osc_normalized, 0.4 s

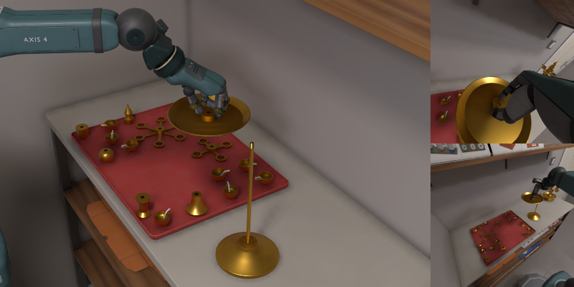R 557 -225 298, 23 20 -95, 64 -76 0, 14, tips 15 26 124, 15 65 125, 6 45 63. Base. Camera -29 -1129 930, 46 70 -55, 83 -55 0

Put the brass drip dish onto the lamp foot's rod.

[0.054, -0.530, 0.184, -0.011, 0.004, -0.197, 0.99, 0.000, 0.000, 0.000, 0.000, 0.000, 0.000, 0.000, 0.000, 0.000, 0.000, 0.000, 0.000]
